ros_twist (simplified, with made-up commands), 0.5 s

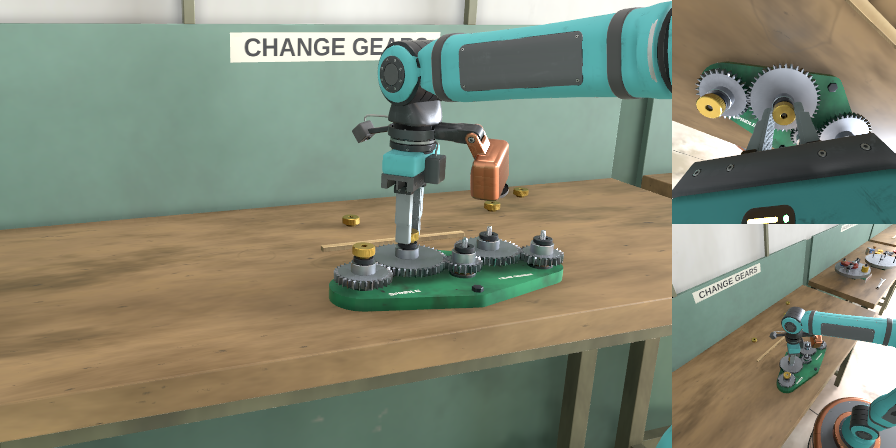R 478 50 77, 0 0 -100, 57 -82 0, 29. Base. Camera -344 660 408, 82 -49 -30, -51 -86 2

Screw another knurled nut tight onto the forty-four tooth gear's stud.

twist: {linear: {x: 0.001, y: 0.002, z: -0.001}, angular: {x: 0.00, y: -0.01, z: 0.42}}
gripper: {position: 0.044}
cmd_vel: {linear: {x: 0.000, y: 0.000}, angular: {z: 0.000}}
